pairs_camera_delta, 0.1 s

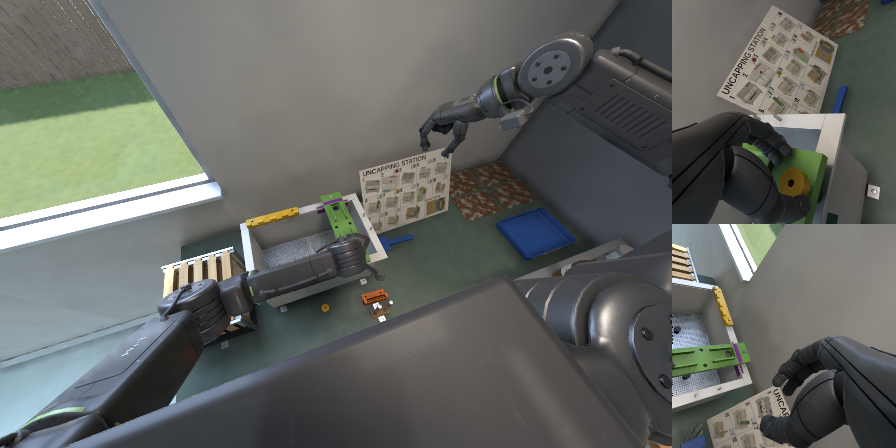R 215 -163 482, 0 54 84, -81 -49 31, 27, tips 12 19 104, 20 59 105, 5 59 105, -8 34 56, -18 33 50. L 69 93 660, 0 54 84, -36 78 -50, 40, tips 13 -15 104, 20 -69 106, 5 -68 105, -8 -33 54, -18 -33 48. Base. Head -19 57. Camera 865, 0 -54 -84

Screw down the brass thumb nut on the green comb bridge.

R: position x=+0 y=+0 z=+0 thumb thumb_x=+0 thumb_y=+0 thumb_z=+0 index index_x=+0 index_y=-1 index_z=+0 middle middle_x=+0 middle_y=+0 middle_z=+0 ring ring_x=+0 ring_y=+0 ring_z=+0 little little_x=+0 little_y=+0 little_z=+0 | L: position x=-2 y=+4 z=-2 rotation rx=+0.0 ry=+0.0 rz=-0.1 grip=+3 thumb thumb_x=+0 thumb_y=+8 thumb_z=+0 index index_x=+0 index_y=+5 index_z=+0 middle middle_x=+0 middle_y=+5 middle_z=+0 ring ring_x=+0 ring_y=+0 ring_z=+2 little little_x=+0 little_y=+0 little_z=+2 | base forward=+0 left=+0 turn_left=+0.0 | head pan=+0.1 tilt=+0.0
